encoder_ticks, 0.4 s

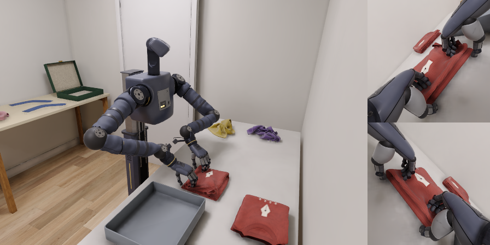R joints 34 75 -77 129 6 -39 68, 405 -239 20, 14 6 -99, 93 35 15, 46, tips 15 16 124, 21 77 125, 4 77 125, -12 77 122, -27 79 109. L joints 52 13 -96 112 5 -84 83, 403 -85 20, 14 -5 -99, -93 33 -15, 46, tips 14 -16 124, 21 -77 125, 4 -77 125, -13 -78 121, -27 -79 109. Torso joints 707. Base. Camera 858 -1148 742, -43 82 -36, 88 47 2
2440,2900,1169,3517,2120,1599,2823,46,15,16,124,21,77,125,4,77,125,-12,77,122,-27,79,109,2641,2196,950,3321,2105,1087,2996,46,14,-16,124,21,-77,125,4,-77,125,-13,-78,121,-27,-79,109,707,0,0,2048

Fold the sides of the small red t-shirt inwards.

2439,2901,1169,3514,2120,1602,2822,41,15,20,124,21,73,125,4,73,126,-12,73,122,-27,74,109,2640,2196,950,3320,2105,1088,2996,41,16,-21,124,21,-74,125,4,-73,125,-13,-74,121,-27,-74,109,707,0,0,2048
